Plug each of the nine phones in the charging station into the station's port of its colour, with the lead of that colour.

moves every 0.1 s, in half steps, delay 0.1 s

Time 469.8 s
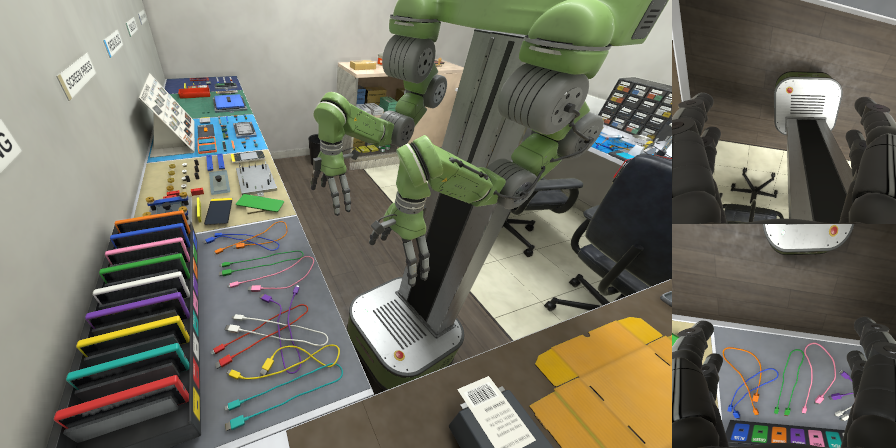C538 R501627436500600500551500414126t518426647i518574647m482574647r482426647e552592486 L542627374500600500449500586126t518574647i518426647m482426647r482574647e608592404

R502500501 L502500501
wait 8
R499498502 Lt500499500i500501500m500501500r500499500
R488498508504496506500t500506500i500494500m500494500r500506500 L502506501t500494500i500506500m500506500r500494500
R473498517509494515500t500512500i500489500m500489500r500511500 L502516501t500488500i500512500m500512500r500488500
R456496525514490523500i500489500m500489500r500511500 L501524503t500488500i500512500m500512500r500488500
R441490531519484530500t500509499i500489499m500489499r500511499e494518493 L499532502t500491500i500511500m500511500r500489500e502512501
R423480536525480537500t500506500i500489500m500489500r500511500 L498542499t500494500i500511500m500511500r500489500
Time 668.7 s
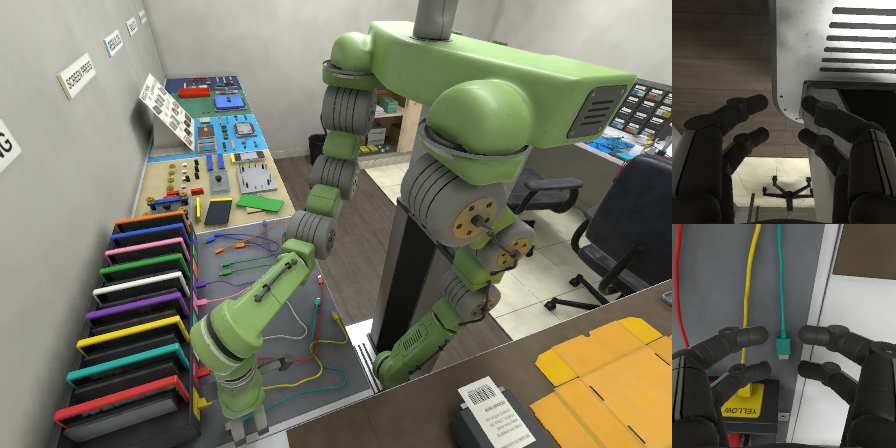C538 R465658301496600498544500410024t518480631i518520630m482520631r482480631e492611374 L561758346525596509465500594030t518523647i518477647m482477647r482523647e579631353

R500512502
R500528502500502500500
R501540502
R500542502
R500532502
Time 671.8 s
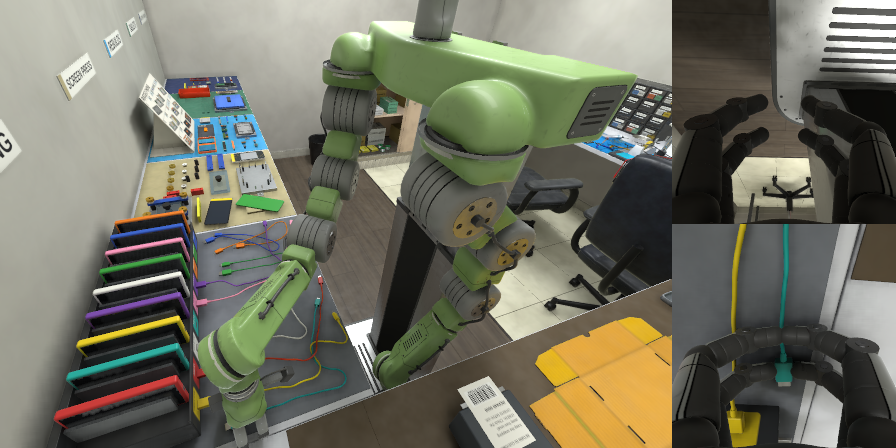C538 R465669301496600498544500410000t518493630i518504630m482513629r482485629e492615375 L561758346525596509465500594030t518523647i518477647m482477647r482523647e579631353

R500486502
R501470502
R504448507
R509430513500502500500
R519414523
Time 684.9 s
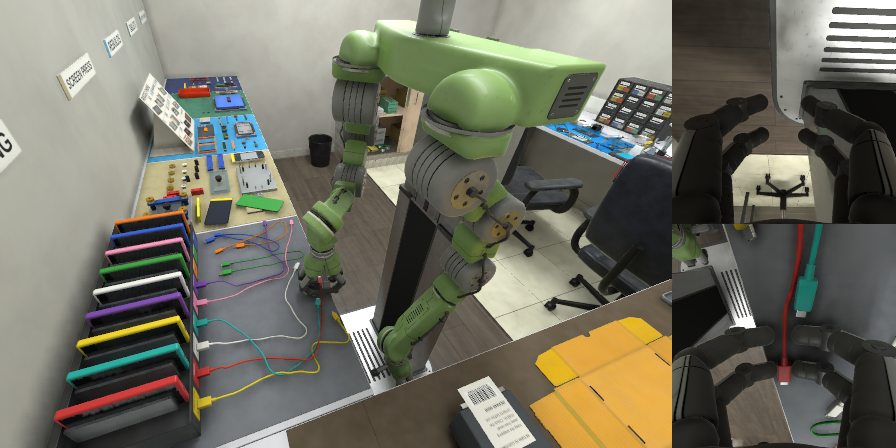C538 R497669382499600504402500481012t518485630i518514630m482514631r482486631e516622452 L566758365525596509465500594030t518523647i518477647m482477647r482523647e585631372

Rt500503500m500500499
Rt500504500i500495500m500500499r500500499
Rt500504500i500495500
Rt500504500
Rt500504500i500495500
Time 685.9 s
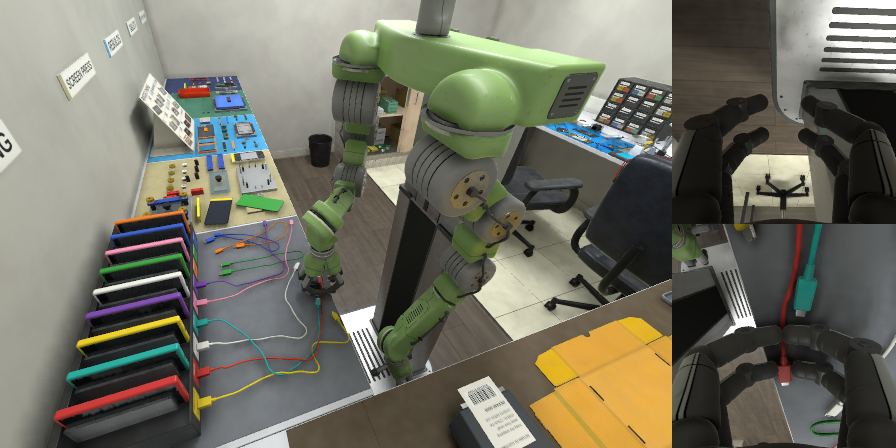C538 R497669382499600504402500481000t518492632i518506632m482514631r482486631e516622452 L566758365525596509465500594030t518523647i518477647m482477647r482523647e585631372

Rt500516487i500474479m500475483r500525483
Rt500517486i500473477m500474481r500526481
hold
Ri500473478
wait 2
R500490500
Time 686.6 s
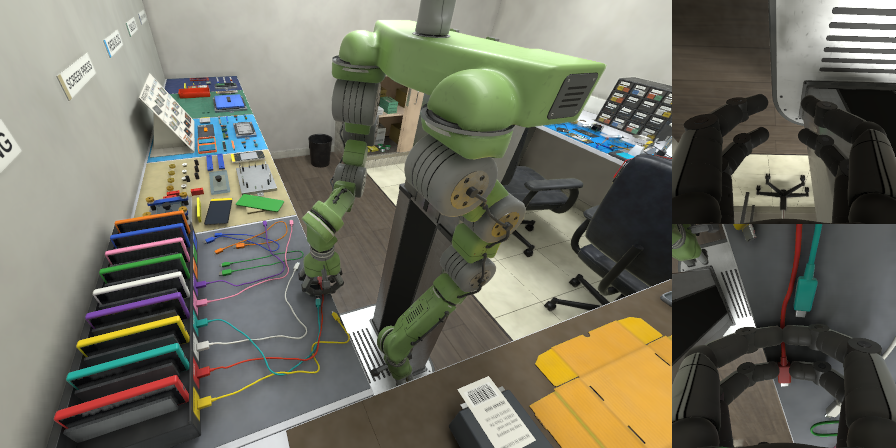C538 R497669382499600504402500481000t518493630i518506631m482512630r482488630e516622452 L566758365525596509465500594030t518523647i518477647m482477647r482523647e585631372

R500474500
R493452494499496504500
R484438488499492506500
R467434474495484513500
R450434459491474520500e489500460 Le498500500
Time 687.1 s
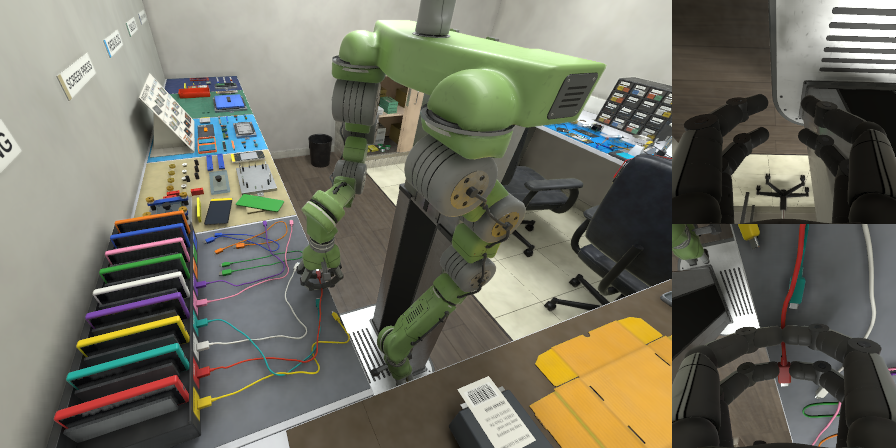C538 R495660381497600503403498478000t518493630i518506631m482512630r482488630e516618450 L566758365525596509465500594030t518523647i518477647m482477647r482523647e585631372

R440434451488468524500e487504458
R436436448486466525500e487506458 Le498500500
R436440448484466525500e488506464 Le496498499
R438444448481464526500e488508472 Le496498499
R448454444478462530500
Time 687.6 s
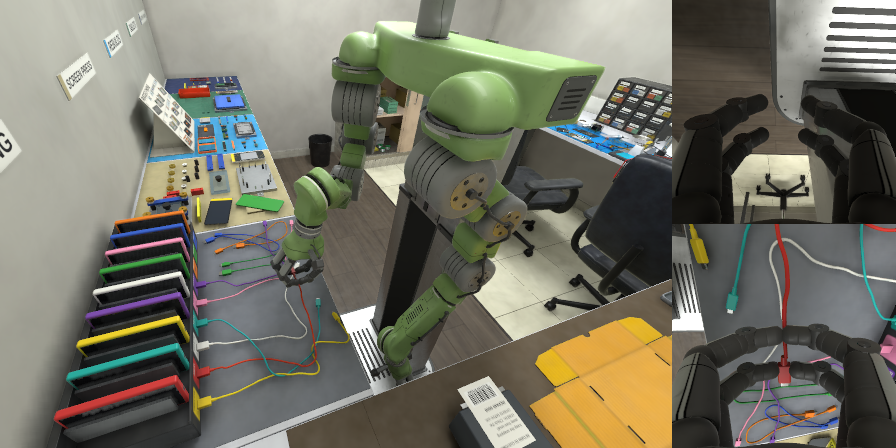C538 R479643367477597488415475453000t518493630i518505631m482512630r482488630e513618440 L566758365525596509465500594030t518523647i518477647m482477647r482523647e584631372

R456470442474462531500
R464480438470460532500
R466488436466458531500
R466496436462456530500
R466504436460454528500
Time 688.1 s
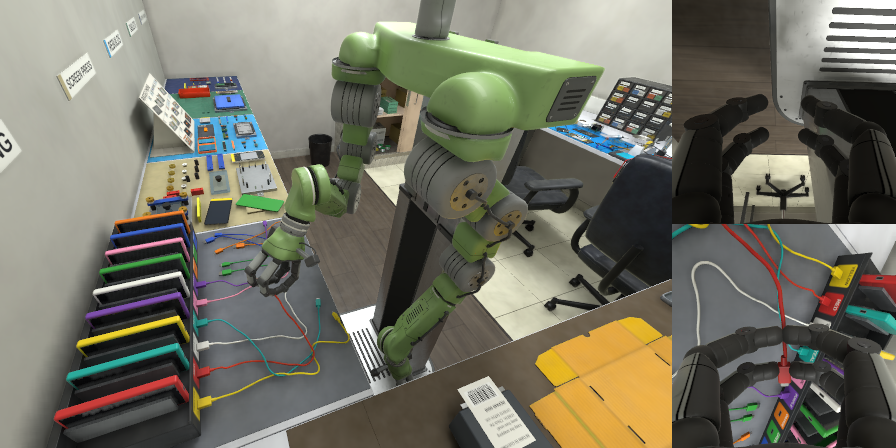C538 R467634350463582455447442438000t518493630i518505631m482512630r482488630e511628437 L566758365525596509465500594030t518523647i518477647m482477647r482523647e584631372

R466518436458450523500
R466530434457448518500
R468532435456450514500
R473530434453450509500
R483526434452454505500
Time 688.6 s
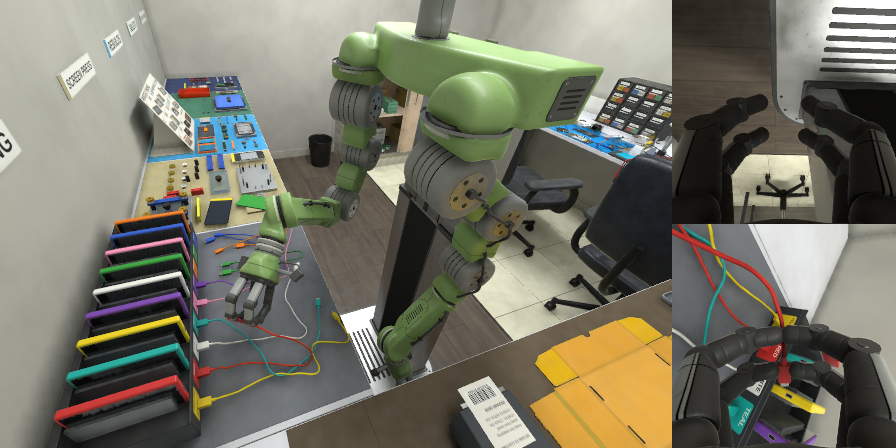C538 R459638331480551417488414450000t518493630i518505631m482512630r482488630e509638442 L566758365525596509465500594030t518523647i518477647m482477647r482523647e584631372

R491518434452458501500
R497514434453458497500
R497512436456460494500
R488508446465470492500
R479504460477480492500
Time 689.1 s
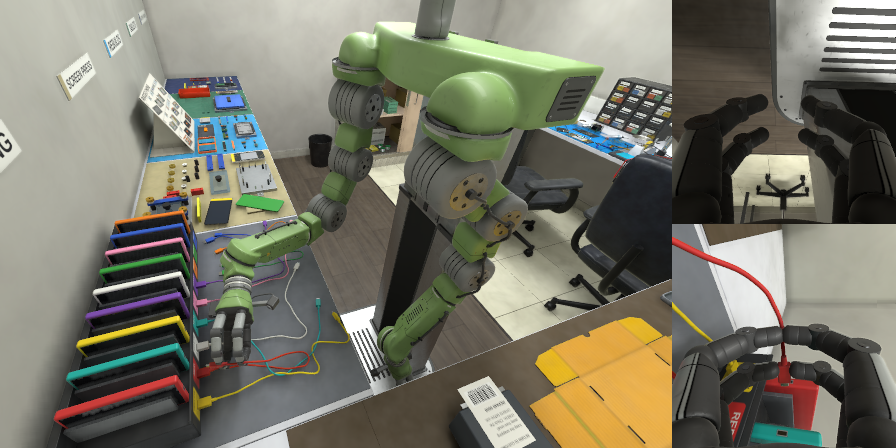C538 R457642312517512402502401488000t518493630i518505631m482512630r482488630e497639430 L566758365525596509465500594030t518523647i518477647m482477647r482523647e584631372

R480502479488490497500
R485498492
hold
R500498502
hold
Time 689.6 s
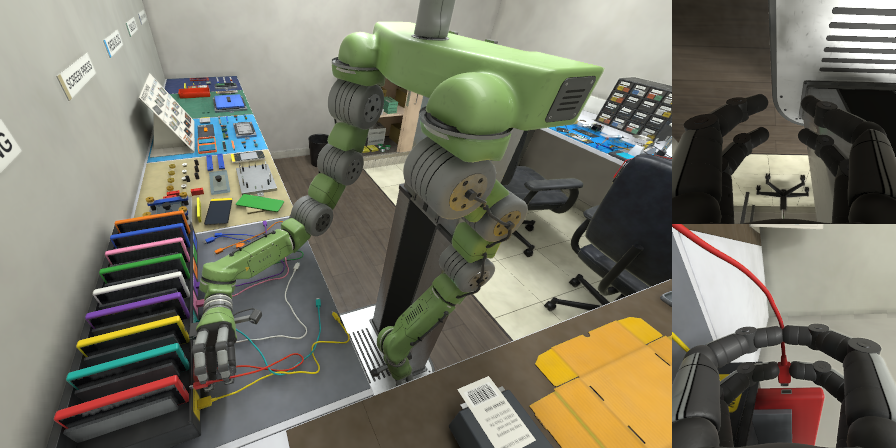C538 R453642306527501404500400499000t518493630i518505631m482512630r482488630e489635422 L565758365525596509465500594030t518523647i518477647m482477647r482523647e584631372

hold
hold
hold
R503498503
hold
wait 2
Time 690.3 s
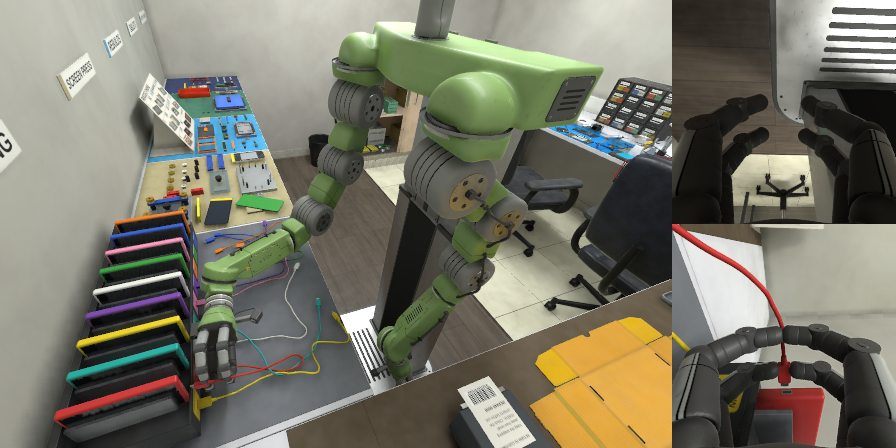C538 R453642306526501404500400499000t518493630i518505631m482512630r482488630e489635423 L565758365525596509465500594030t518523647i518477647m482477647r482523647e584631372

R500498502498500500500
R496498501
R494498499498500500500
R494496499
R492498498498500500500
R492498500
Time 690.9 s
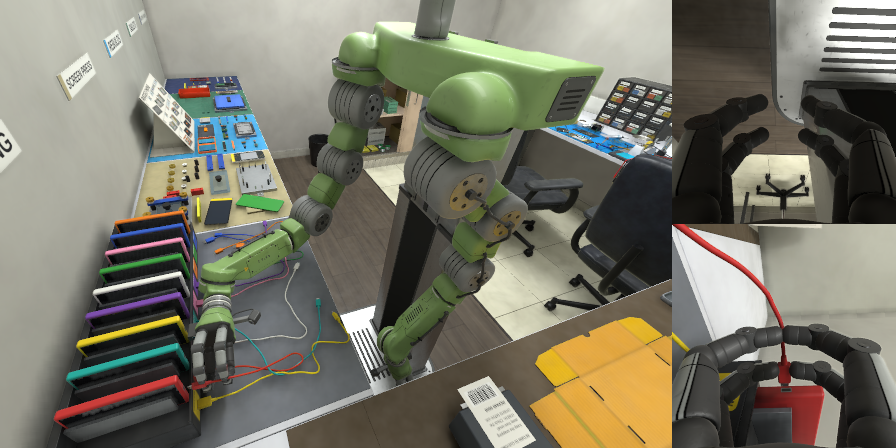C538 R452642305526500404499400500000t518493630i518505631m482512630r482488630e488635422 L565758365525596509465500594030t518523647i518477647m482477647r482523647e584631372

R492498500
R490498498
R490498498
R488498497
R486498497
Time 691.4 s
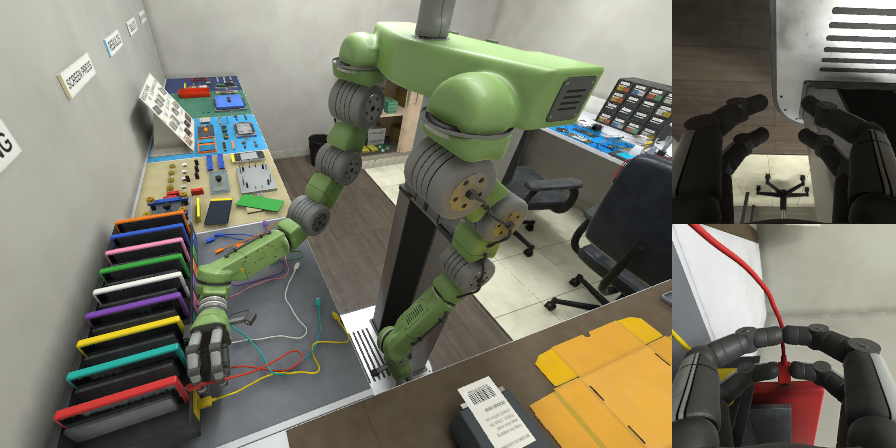C538 R450642305527499404499400501000t518493630i518505631m482512630r482488630e486634420 L566758365525596509465500594030t518523647i518477647m482477647r482523647e584631372

R484500496t500517486
R482498496
R482498496
R482498498
hold
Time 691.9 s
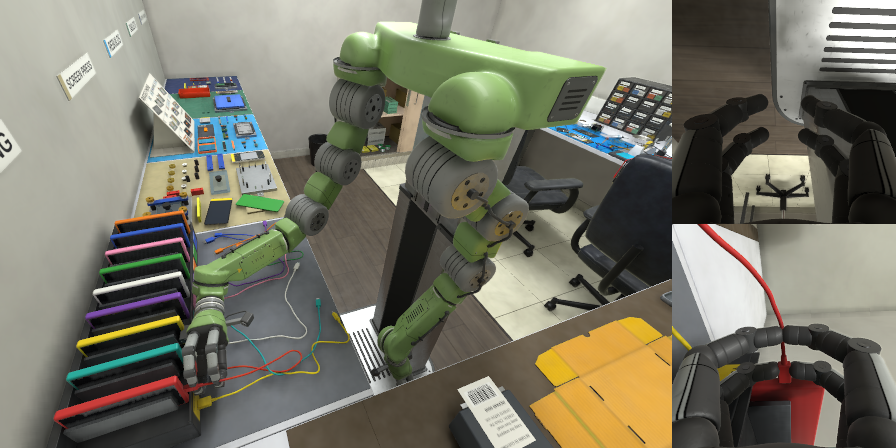C538 R449642304527499404500400501000t518493630i518505631m482512630r482488630e484632419 L566758365525596509465500594030t518523647i518477647m482477647r482523647e584631372

R486498497
R490498500
R494498501
R498498501
hold
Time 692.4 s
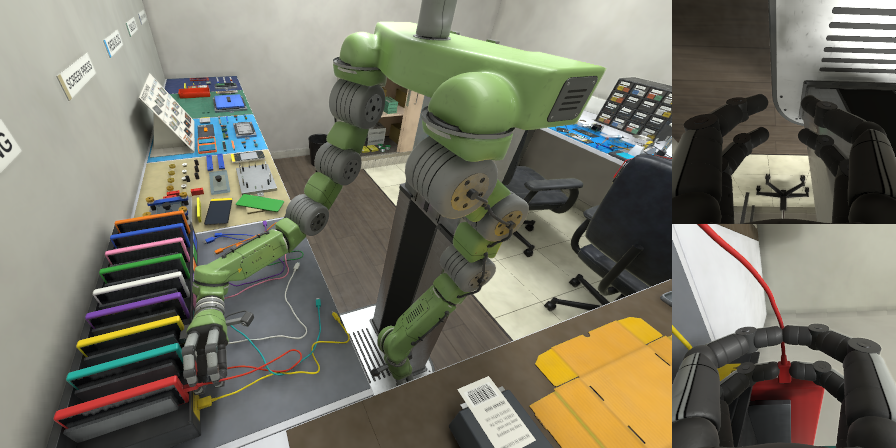C538 R449642304526499404500400501000t518493630i518505631m482512630r482488630e485633419 L566758365525596509465500594030t518523647i518477647m482477647r482523647e584631372

R498498501
hold
hold
hold
R500500502
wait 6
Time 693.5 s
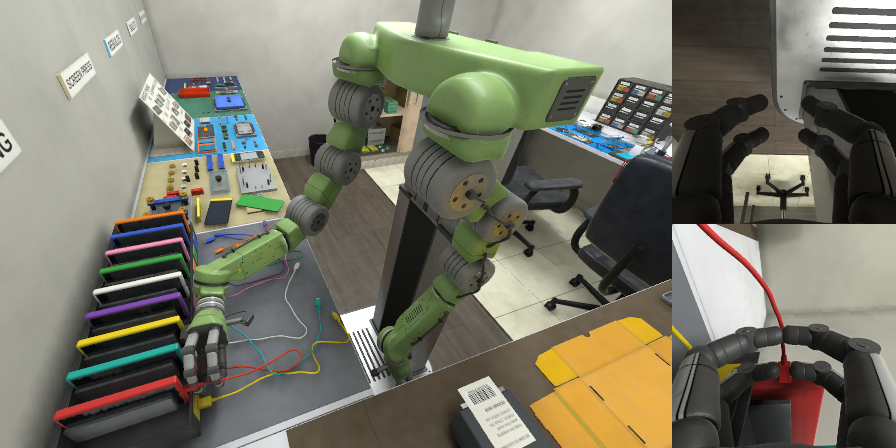C538 R449642304526499404499400501000t518493630i518505631m482512630r482488630e485633420 L565758365525596509465500594030t518523647i518477647m482477647r482523647e584631372

hold
Rt500517487i500474479m500475482r500525482
Rt500510491i500483486m500482488r500518488
Rt500498498i500500496m500496497r500504497
Rt500490500i500512500m500505501r500495501
R500498502t500489501i500514501m500507501r500493501
Rt500489502i500513502m500507501r500493501
Rt500496501i500506501
Ri500501500m500501500r500499500
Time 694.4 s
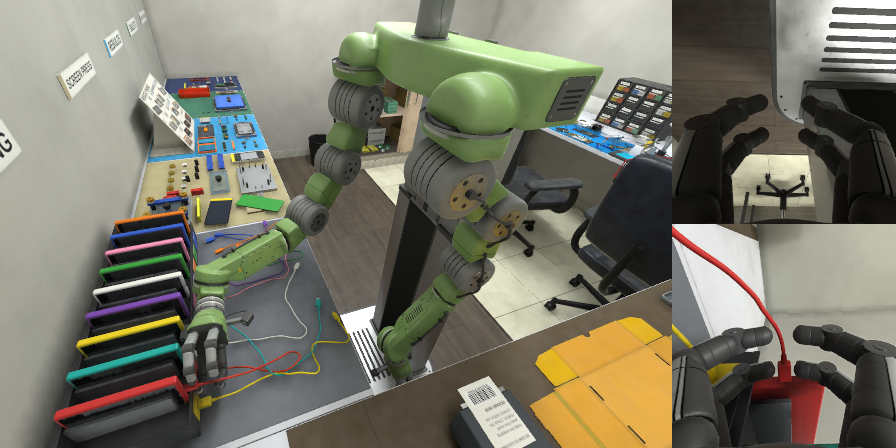C538 R449642304526499404499400501019t518482631i518517631m482518631r482482631e485633420 L565758365525596509465500594030t518523647i518477647m482477647r482523647e584631372

Rt500501500m500499500r500501500
hold
hold
R504498501
R503498503
R500498510
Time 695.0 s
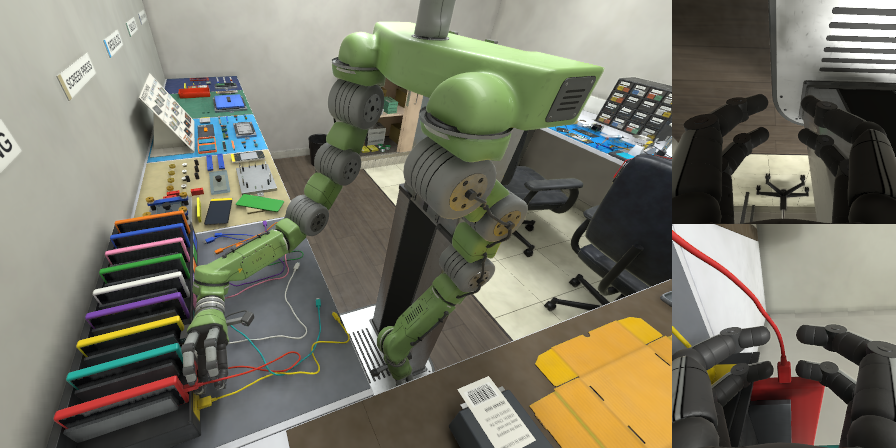C538 R449642304526499404499400501021t518481631i518518631m482518631r482482631e485633420 L565758365525596509465500594030t518523647i518477647m482477647r482523647e584631372

R498498518
R496496526504500501500
R495490530512500503500
R496480526521498507500
R497472520529498509500
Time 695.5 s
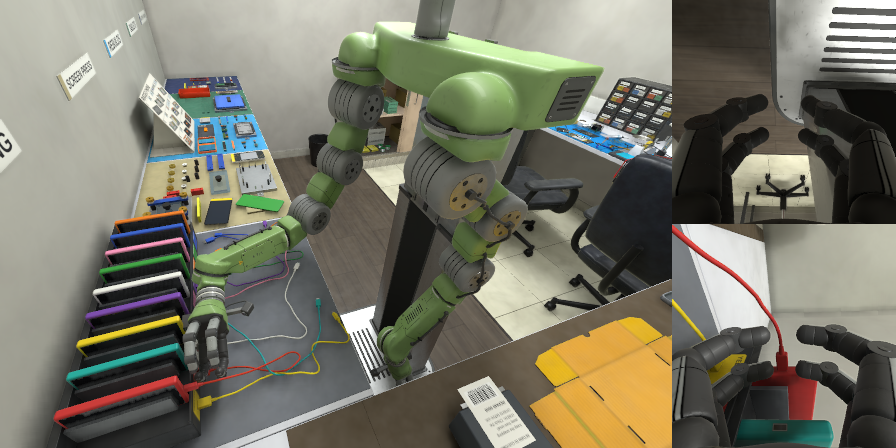C538 R448641310526506404501400494021t518481631i518518631m482518631r482482631e487635423 L565758365525596509465500594030t518523647i518477647m482477647r482523647e584631372

R499468512535500510500
R498466508538500511500
R499466506537500509500
R499468506533500508500
R499478506525500508500
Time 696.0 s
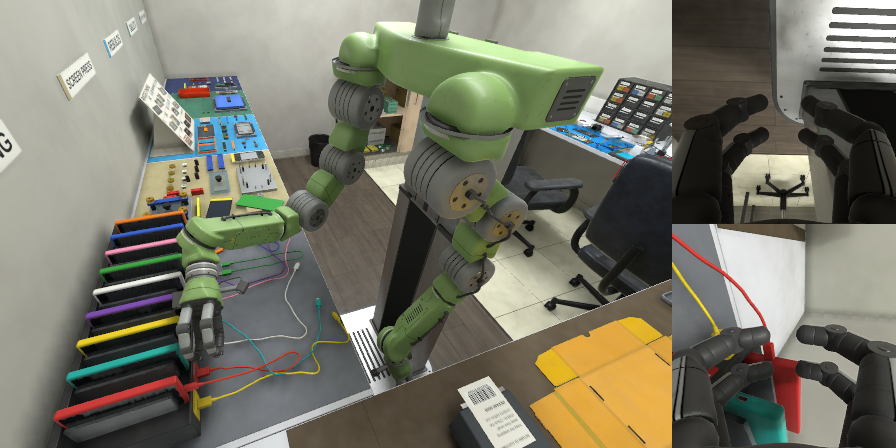C538 R447633313525538411509407463021t518481631i518518631m482518631r482482631e485630421 L565758365525596509465500594030t518523647i518477647m482477647r482523647e584631372

R501486504516500504500
R501492502508500502500
hold
R502498500500498500500
hold
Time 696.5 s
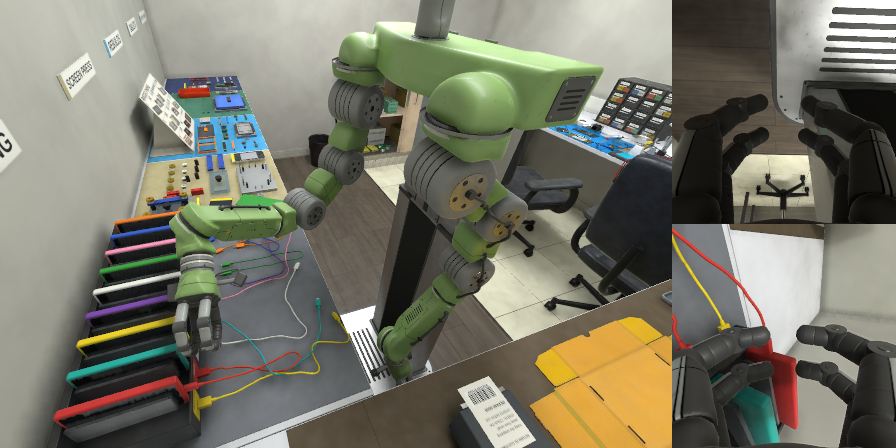C538 R447631313523548415512412454021t518481631i518518631m482518631r482482631e483626418 L565758365525596509465500594030t518523647i518477647m482477647r482523647e584631372

hold
R514504510504506501500
R532508520510514502500
R558514534518524504500
R580518544525534506500
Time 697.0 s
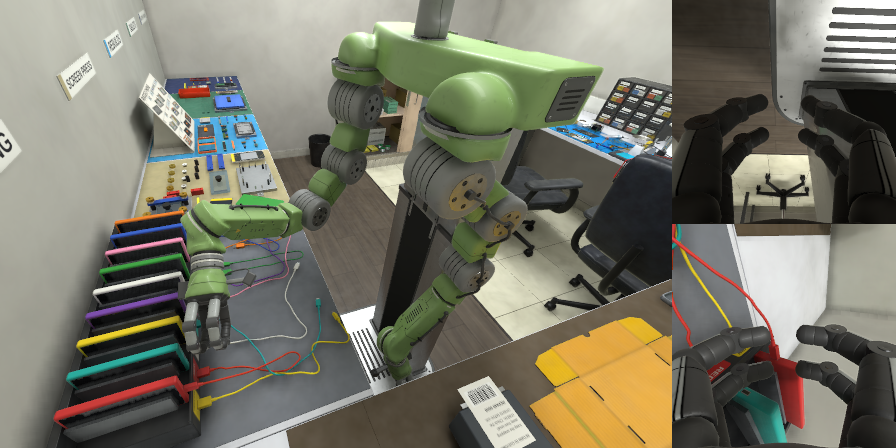C538 R451633316517552417510415449021t518481631i518518631m482518631r482482631e487628420 L565758365525596510465500594030t518523647i518477647m482477647r482523647e584631372

R593522551530540505500
R594524553531542501500
R592528553533544498500
R590528553536546494500
R590528553535548492500
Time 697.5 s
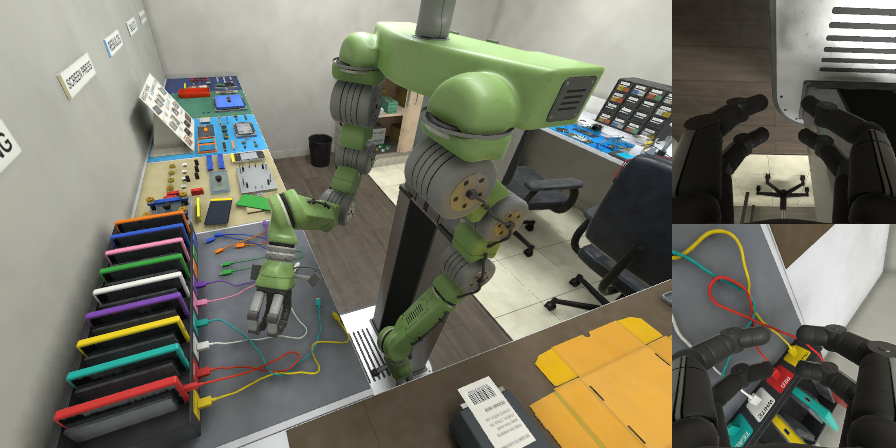C538 R475640330487574434486433427021t518481631i518518631m482518631r482482631e507634431 L566758365525596509465500594030t518523647i518477647m482477647r482523647e584631372

R590530553536550488500
R589534550537552484500
R585534549538554480500
R577538547539558474500
R568538541536560470500
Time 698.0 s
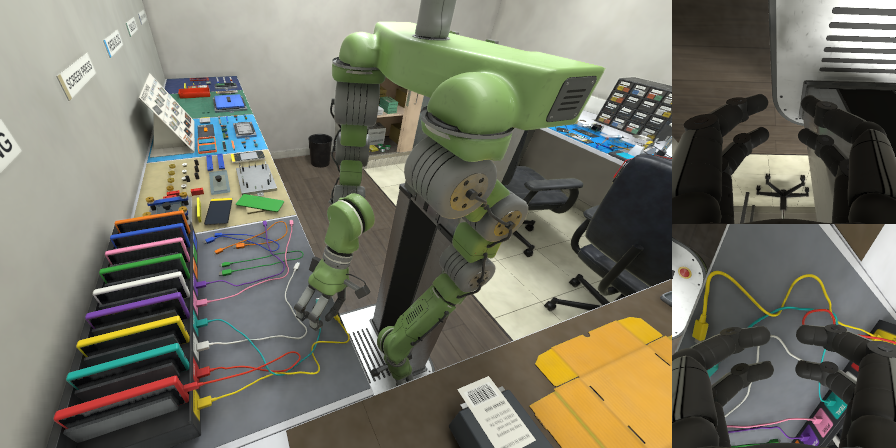C538 R498649345475593472443462427021t518481631i518518631m482518631r482482631e515628431 L566758365525596509465500594030t518523647i518477647m482477647r482523647e584631372

R552538531533560467500
R536534523527556465500
R519526515519542472500
R506518508511528482500
R501508504504514491500
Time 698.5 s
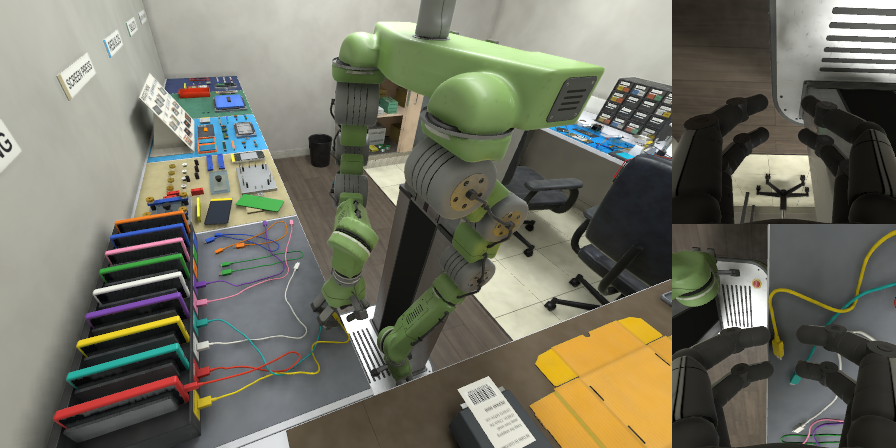C538 R509658352495600503409497458021t518481631i518518631m482518631r482482631e515615425 L566758365525596509465500594030t518523647i518477647m482477647r482523647e584631372

hold
hold
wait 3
R498500500
hold
hold
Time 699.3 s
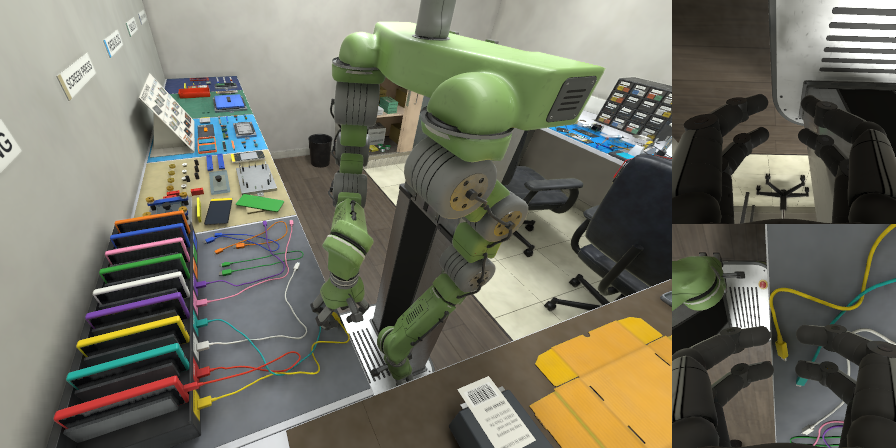C538 R509659352498600504408500462021t518481631i518518631m482518631r482482631e514614424 L566758365525596509465500594030t518523647i518477647m482477647r482523647e584631372

hold
R501514502503494495500
R505528505504486491500
R505540505505484489500
R503542505504486491500
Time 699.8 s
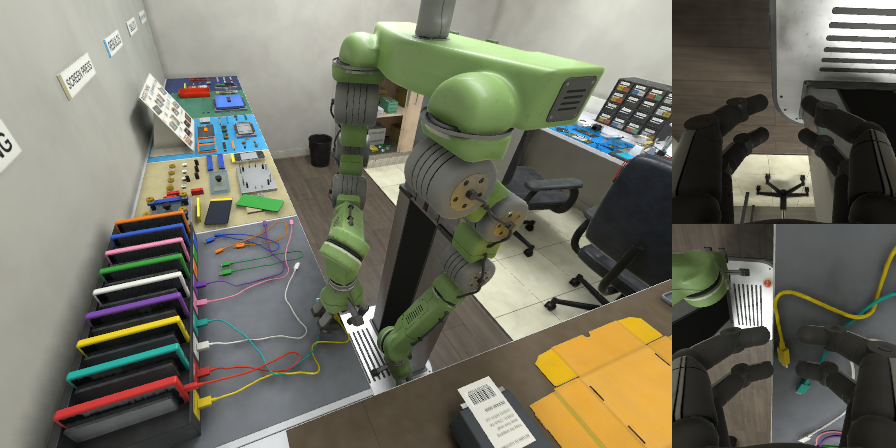C538 R510663353502600506410505456021t518481631i518518631m482518631r482482631e514615424 L566758365525596509465500594030t518523647i518477647m482477647r482523647e584631372

R501532504503492495500
R500518502
R500508502
R501502502
hold
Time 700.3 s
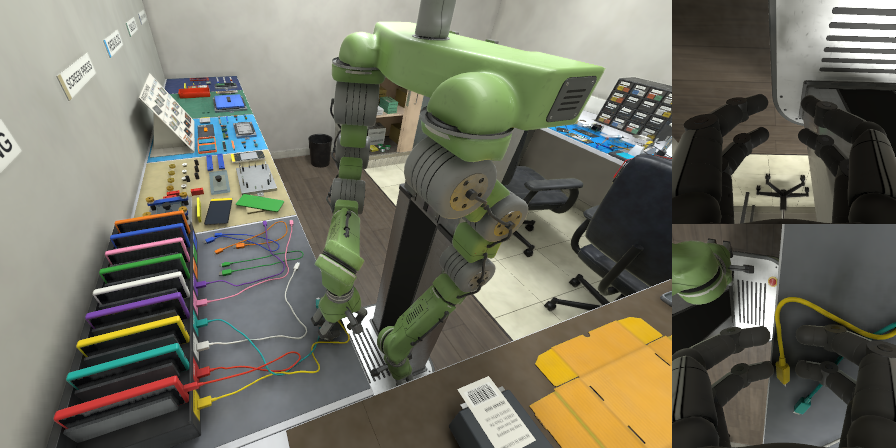C538 R510669353505600508413509452020t518481631i518518630m482518631r482482631e514618424 L566758365525596509465500594030t518523647i518477647m482477647r482523647e584631372

hold
Rt500503500i500498501m500497500r500503500
Rt500505500i500495501m500495500r500505500
Rm500495500r500505500
Rt500504500i500495500m500495500r500505500
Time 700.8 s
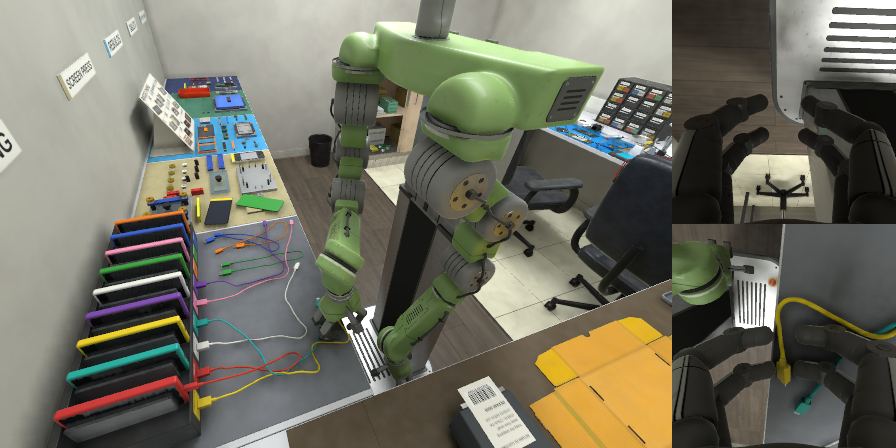C538 R510669353505600508413508452016t518485631i518516631m482515631r482485631e514618424 L566758365525596509465500594030t518523647i518477647m482477647r482523647e584631372

Rt500503500i500495500m500495500r500505500
Rt500503500i500495500m500499500r500500499
Rt500503499i500495500r500499499
Rt500504499i500495500
Rt500504500i500495500
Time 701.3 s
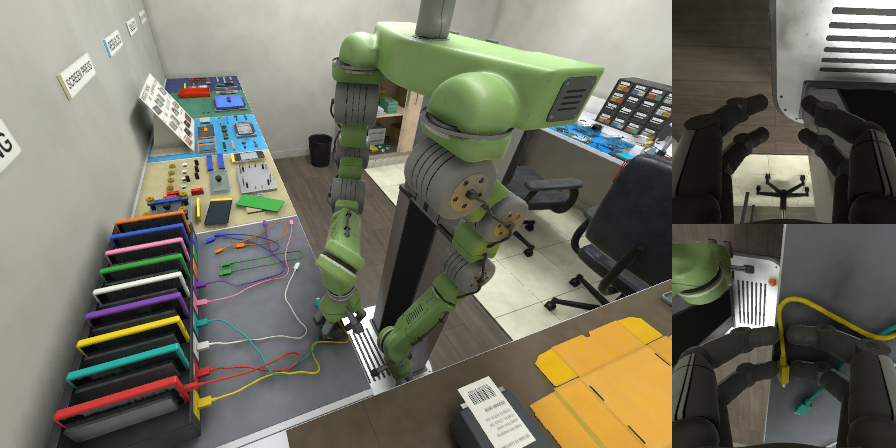C538 R510669353505600508413509452004t518490631i518510630m482512631r482486631e514618424 L566758365525596509465500594030t518523647i518477647m482477647r482523647e584631372

Rt500504500i500495500
Rt500504500i500495500
Rt500504500i500495500
Rt500500499i500494499
Rt500506495i500489493m500489494r500510495
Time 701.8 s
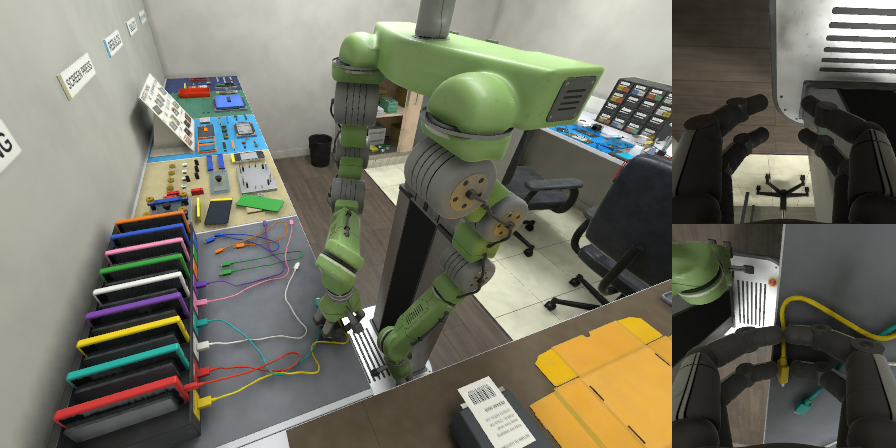C538 R510668353505600508413508452000t518493632i518508632m482512631r482486630e514618424 L566758365525596509465500594030t518523647i518477647m482477647r482523647e584631372

Rt500513489i500479484m500479486r500520487
R500502502t500519485i500474477m500474480r500526481
Rm500477483
hold
Ri500474479
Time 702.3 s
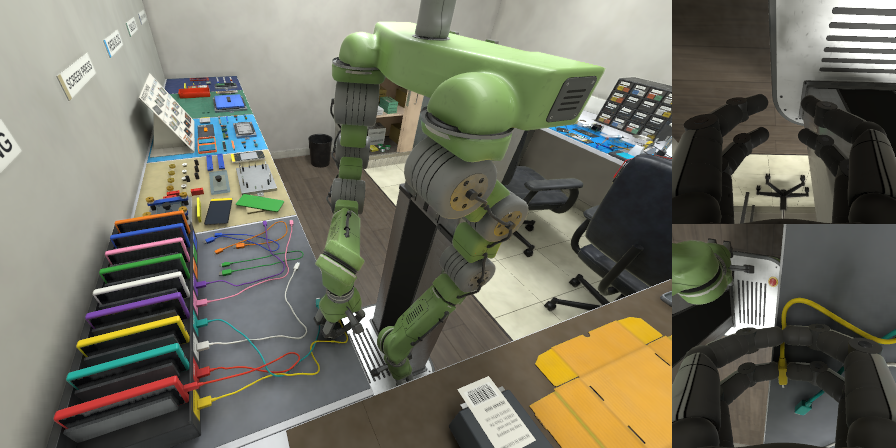C538 R510669353505600508413509452000t518494630i518506630m482508628r482488629e514618424 L566758365525596509465500594030t518523647i518477647m482477647r482523647e584631372

hold
hold
hold
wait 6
R500490502
R498476500
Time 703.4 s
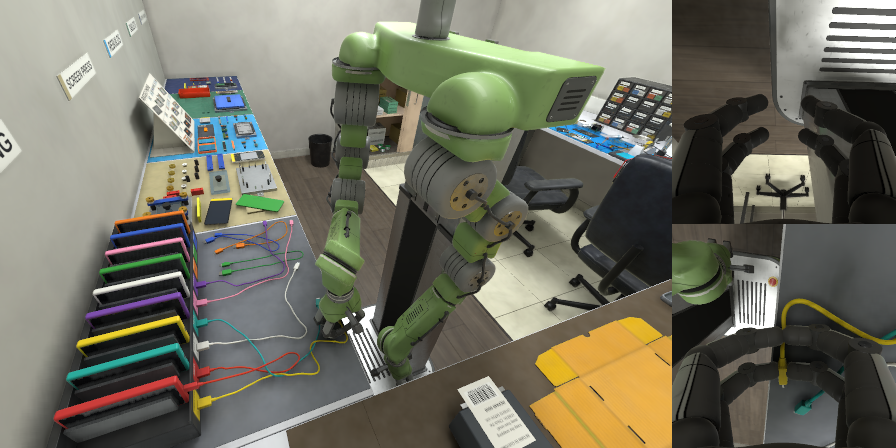C538 R510669353505600508413509452000t518494630i518506630m482508628r482488629e514618424 L566758365525596509465500594030t518523647i518477647m482477647r482523647e584631372

R491452494499500498500
R480432487497500497500
R465422481494500499500
R451426482494500501500
R431450498495500505500r500525482
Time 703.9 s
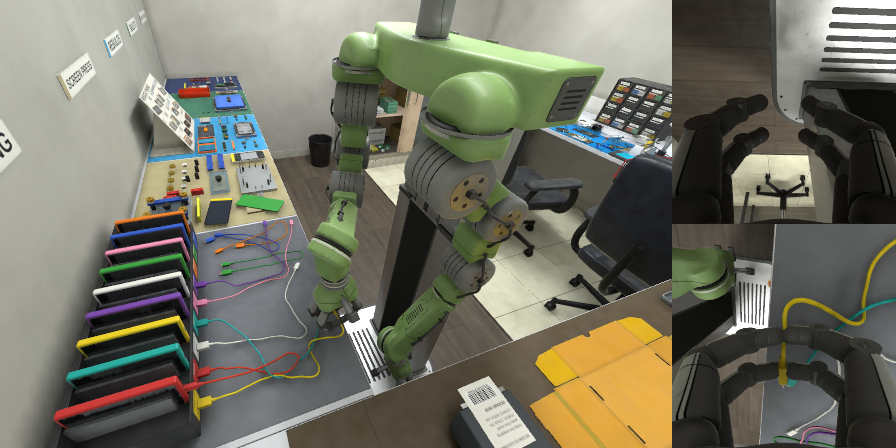C538 R506655351507600506413509452000t518494630i518506630m482508628r482488629e512610421 L566758365525596509465500594030t518523647i518477647m482477647r482523647e584631372

R420482518494500509500e481510512 Le498500500
R426514544496500509500e488536534 Le496500499
R439536564498500508500
R462552573502500507500
R480562573505500505500
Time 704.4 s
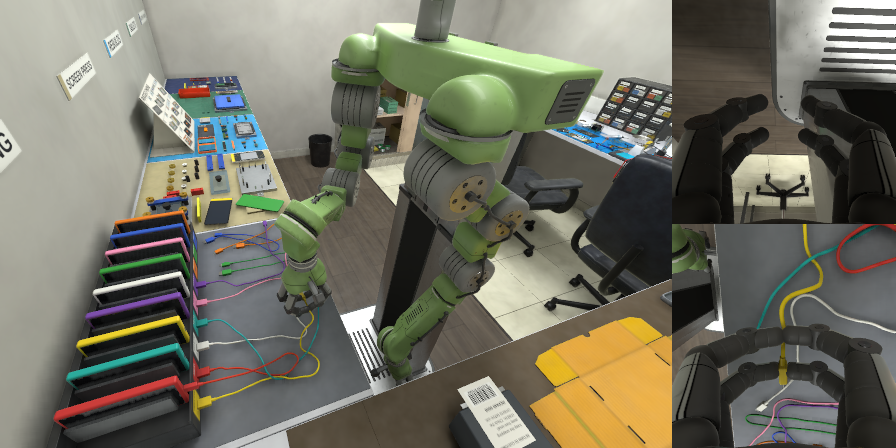C538 R487653357501600501413501451000t518494630i518506630m482509629r482489630e508613427 L565758365525596510465500594030t518523647i518477647m482477647r482523647e584630372

R491562555
R494554532501500502500
R499538514
R499522504
R500510500
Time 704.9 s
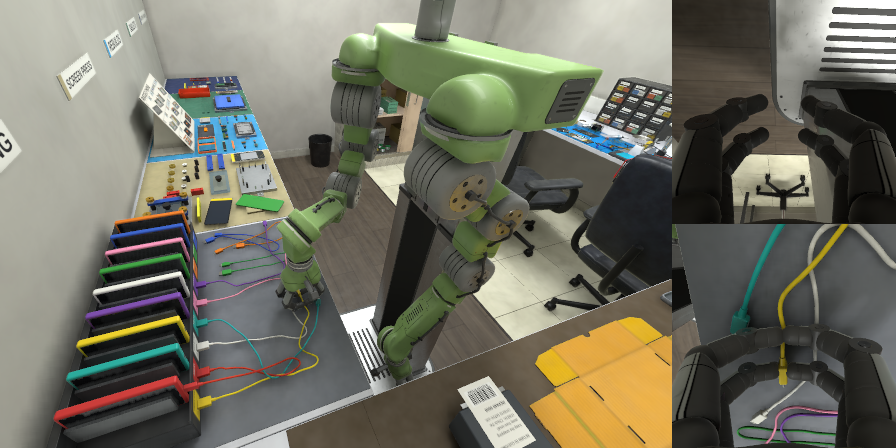C538 R484667370498600503413500451000t518494630i518506630m482509629r482489630e511623438 L566758365525596509465500594030t518523647i518477647m482477647r482523647e584630372

hold
hold
hold
Rt501515489i500477482m500479485r500522484
Rt501505494i500490491m500490493r500512492
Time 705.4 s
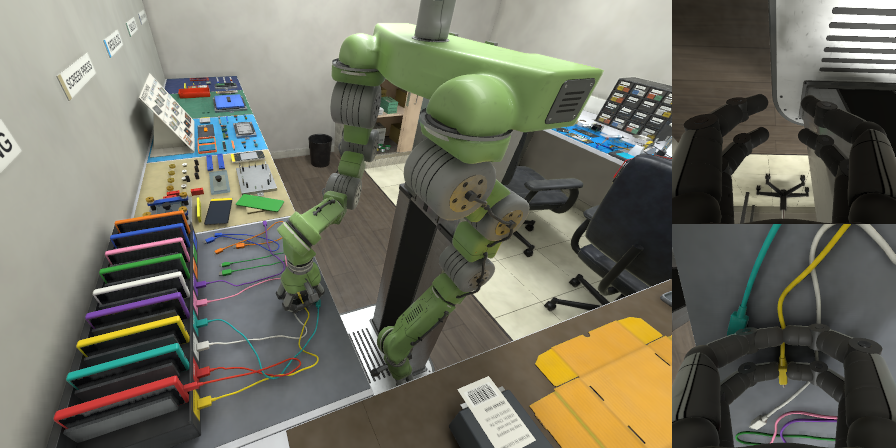C538 R484668370498600503413500451000t518494630i518506630m482509629r482489630e511623438 L566758365525596509465500594030t518523647i518477647m482477647r482523647e584630372

Rt501493499i500506498m500504500r500499499
Rt500487502i500513501m500509502r500493501
Rt500487502i500516502m500511502r500492501
Ri500511502m500509502r500493501
Rt500497501i500504501m500503501r500497501
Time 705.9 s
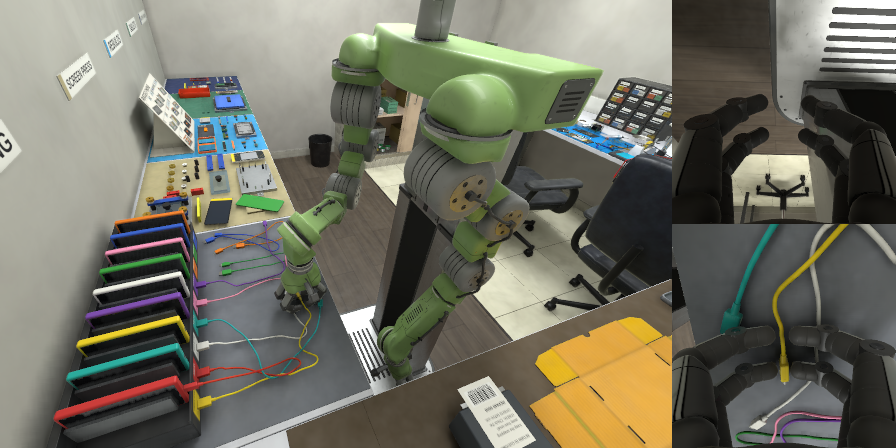C538 R484668369498600503413500451015t519484630i518515630m482515630r482484630e511623438 L566758365525596509465500594030t518523647i518477647m482477647r482523647e584630372

Rt500501500
Ri500499500r500501500
R500498502i500499500r500501500
hold
hold
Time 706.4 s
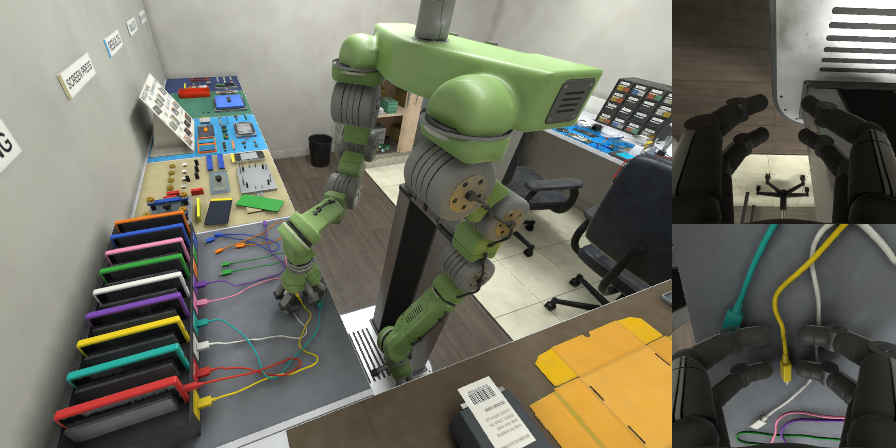C538 R484668370498600503413500451021t519482631i518519631m482518631r482482631e511623438 L566758365525596509465500594030t518523647i518477647m482477647r482523647e584630372

R500496500
R500490498
R505482495500504500500
R510474492500514500500
R517472488502530500500
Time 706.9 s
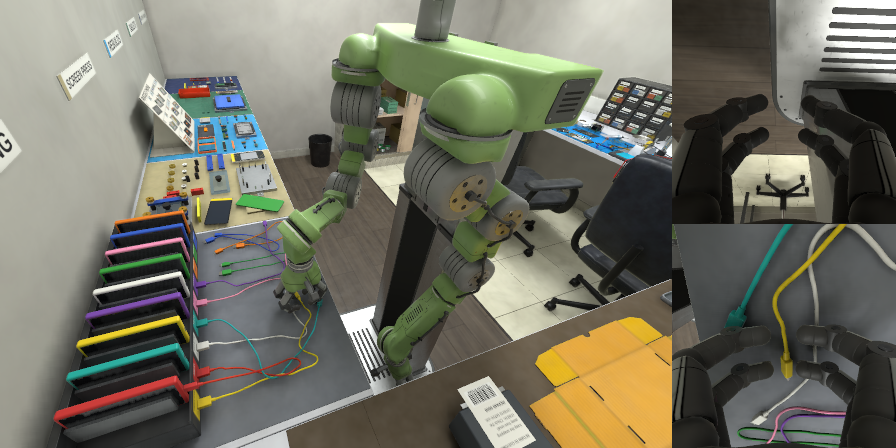C538 R484666369498600503412500452020t519482631i518518630m482518631r482482631e511622437 L566758365525596509465500594030t518523647i518477647m482477647r482523647e584630372

R525474483502548500500
R529478480500558500500
R531484481498562500500e503480488
R526488486500554500500e502488490
R519490490500538500500e502490492
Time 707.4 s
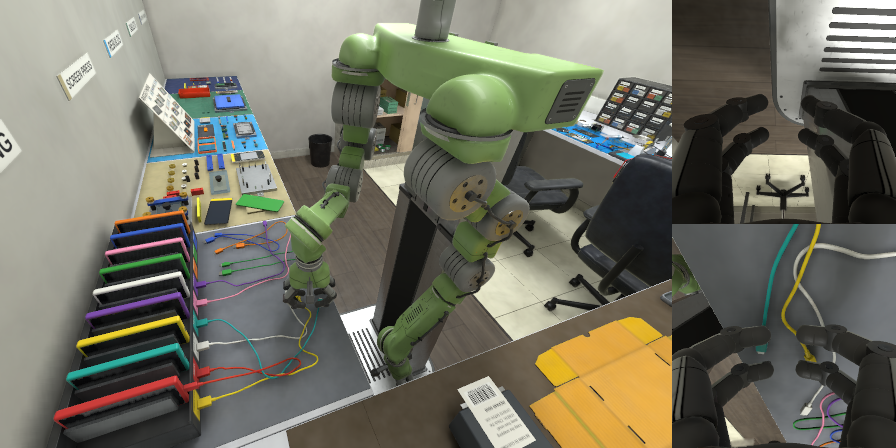C538 R491660364500600505400500494020t519482631i518518630m482518631r482482631e511614434 L566758365525596509465500594030t518523647i518477647m482477647r482523647e584630372

R510494494500522500500 Le501500502
R504498499
hold
hold
hold
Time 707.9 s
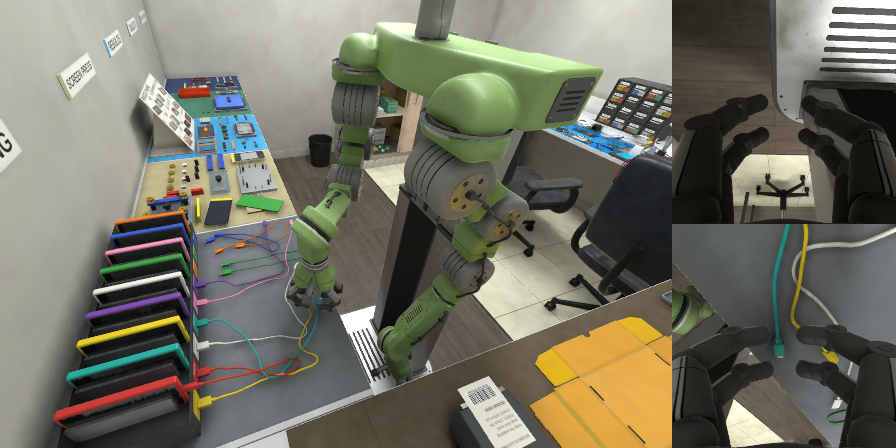C538 R494658363500600505401500513020t519482631i518518630m482518631r482482631e512613433 L566758365525596509465500594030t518523647i518477647m482477647r482523647e584630372

hold
hold
hold
hold
hold
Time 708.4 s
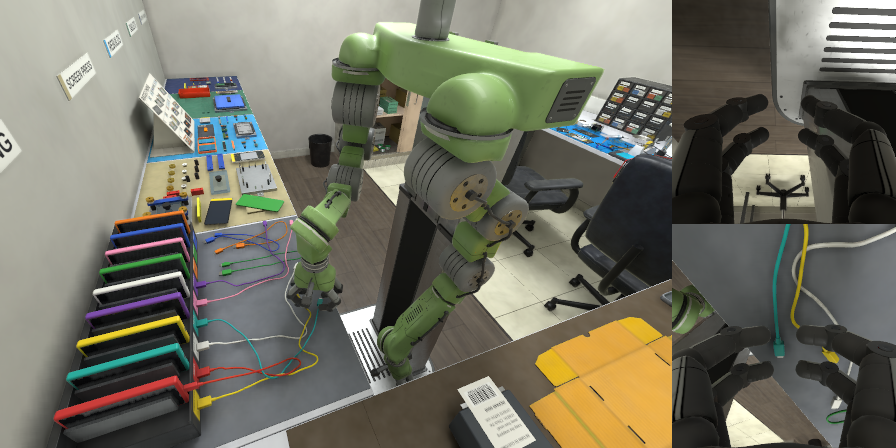C538 R494658363500600505401500513020t519482631i518518630m482518631r482482631e512613433 L566758365525596509465500594030t518523647i518477647m482477647r482523647e584630372

hold
hold
hold
hold
hold
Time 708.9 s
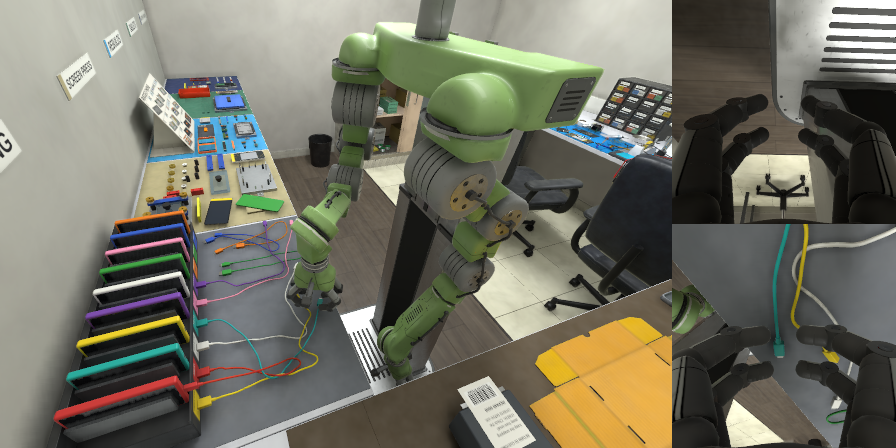C538 R494658363500600505401500513020t519482631i518518630m482518631r482482631e512613433 L566758365525596509465500594030t518523647i518477647m482477647r482523647e584630372

hold
R504514501499498504500
R508530502498494510500
R509540504497494512500
R507542504495494511500
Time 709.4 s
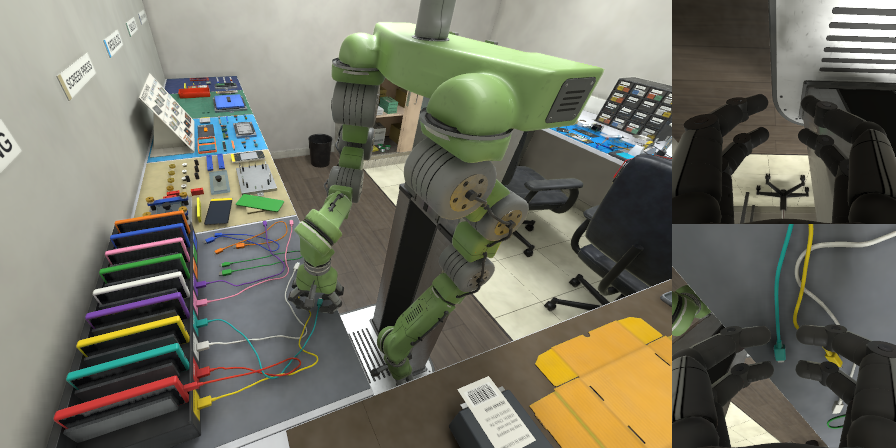C538 R495662363497600504401496511020t519482631i518518630m482518631r482482631e512615434 L566758365525596509465500594030t518523647i518477647m482477647r482523647e584630372

R503534503
R501520502
R500508500500500500500
R500502500
hold
